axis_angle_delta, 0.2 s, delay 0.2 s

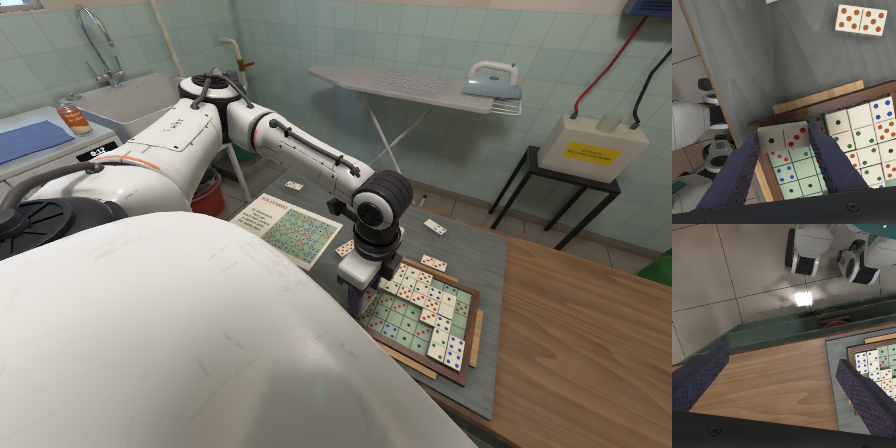R 322 -188 271, 0 0 -100, 0 100 0, 128. L 327 206 69, 0 1 -100, 98 20 0, 58. Base. Head 49 46. Camera 123 61 535, 46 52 -72, 75 -66 0

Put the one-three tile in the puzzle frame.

right position: 0.0 0.0 0.0; rotation: 0.99 0.14 -0.01 0.1
left position: 3.1 -10.0 -0.5; rotation: -0.07 -0.01 1.00 7.0; gripper: 5.4
base: 0.0 0.0 0.0
head: -0.1 0.0
